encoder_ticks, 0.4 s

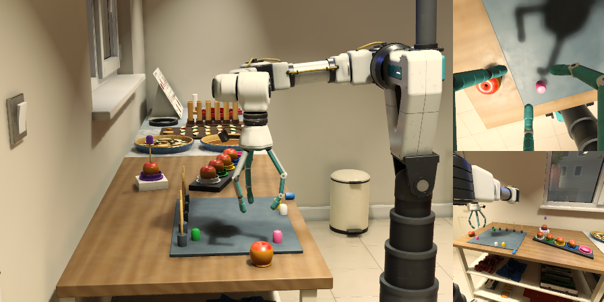R joints 87 5 -86 85 -96 93 37, 454 151 917, 0 0 -100, -74 -67 0, 73, tips 0 -43 199, 37 21 200, -37 22 199. Torso joints 340. Base. Camera 571 1597 1379, -3 -98 -22, -100 3 -1
3041,2105,1066,3010,960,3102,2468,73,0,-43,199,37,21,200,-37,22,199,340,0,0,2048

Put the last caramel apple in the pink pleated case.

3021,1941,1044,2828,936,3074,2452,74,0,-43,199,37,21,200,-38,22,200,340,0,0,2048
